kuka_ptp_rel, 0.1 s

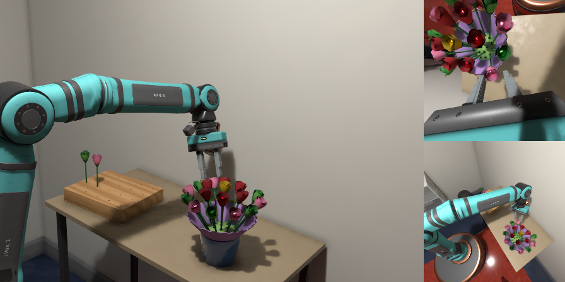R joints 23 7 92 -22 88 -22, 618 -322 215, -26 -30 -92, -6 95 -29, 39. Base. Camera -539 -761 735, 88 34 -32, 38 -93 6

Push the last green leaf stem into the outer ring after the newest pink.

PTP_REL {A1 -1.78, A2 -0.88, A3 0.95, A4 1.11, A5 -0.69, A6 3.21}
GRIP(39.0)
